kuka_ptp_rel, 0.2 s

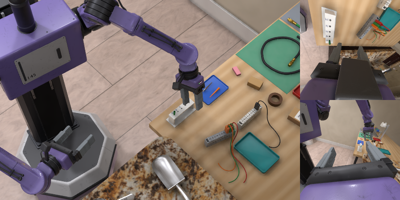R joints 131 28 28 94 70 -93 63, 463 -43 256, -36 93 -9, 86 37 35, 94. L joints 146 -13 -36 111 82 -54 48, 520 384 145, 39 -10 -92, 89 27 35, 52. Torso joints 731. Camera 1248 -275 1701, -45 29 -84, 56 83 -1

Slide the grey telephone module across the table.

R: PTP_REL {A1 -0.19, A2 0.02, A3 -0.03, A4 -0.10, A5 -0.01, A6 -0.09, A7 -0.07}
L: PTP_REL {A1 -4.14, A2 -1.14, A3 1.59, A4 -8.06, A5 -10.47, A6 0.29, A7 8.66}
L: GRIP(48.2)
SET_torso({t1 1.0})
